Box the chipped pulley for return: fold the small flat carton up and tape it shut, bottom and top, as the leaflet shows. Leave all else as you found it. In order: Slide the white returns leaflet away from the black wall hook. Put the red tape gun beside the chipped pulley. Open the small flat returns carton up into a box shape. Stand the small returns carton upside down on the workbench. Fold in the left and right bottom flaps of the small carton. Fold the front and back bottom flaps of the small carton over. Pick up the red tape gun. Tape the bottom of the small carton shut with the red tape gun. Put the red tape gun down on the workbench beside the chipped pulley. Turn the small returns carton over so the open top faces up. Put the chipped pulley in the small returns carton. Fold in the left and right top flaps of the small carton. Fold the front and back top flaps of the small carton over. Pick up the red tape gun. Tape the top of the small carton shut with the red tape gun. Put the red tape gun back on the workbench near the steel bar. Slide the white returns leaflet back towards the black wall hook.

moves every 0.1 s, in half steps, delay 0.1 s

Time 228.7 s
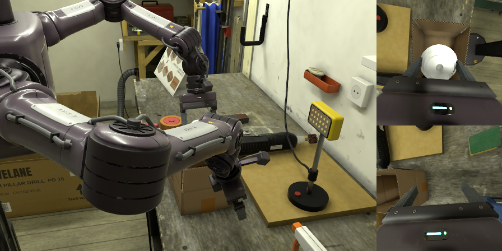C529 R531646414525589539524533409110e479557326 L511634477508595469403500475083e438543527

hold
hold
hold
L497496503
hold
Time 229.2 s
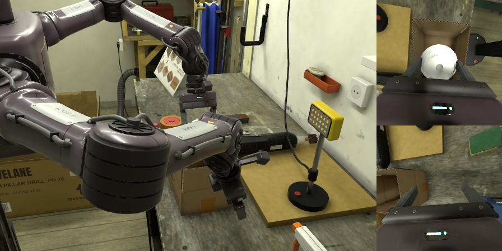C529 R531646415525589539525533409110e479557326 L511634477508595469403500475083e438543528

hold
hold
hold
L498518501500502500500
L500544500
L499574498500504500500
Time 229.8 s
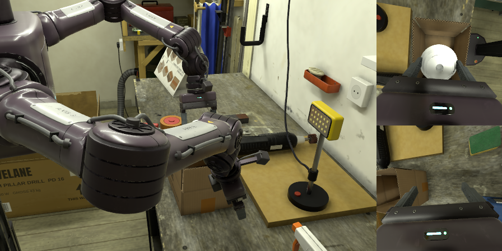C529 R531646415525589539525533409110e479557326 L511636478508595469403500475083e438544527

L499592498
L496604501
L496604501
L494604500
L496598499
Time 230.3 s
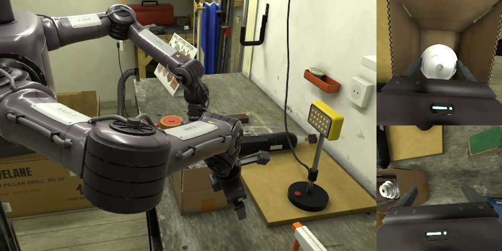C529 R531646415525589539525533409110e479557326 L512665477507595469403500477083e445562522

L496582501
L496560499
L496540499
L496530501499500498517
L496514501
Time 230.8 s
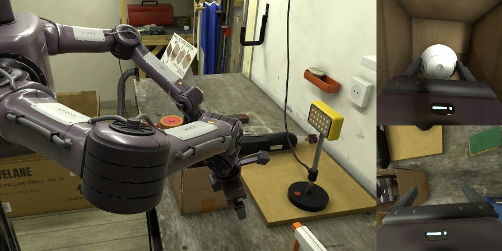C529 R531646414525589539525533409110e479557326 L512683477507595469403500477083e447572517

L494502502500500500500
hold
hold
hold
hold
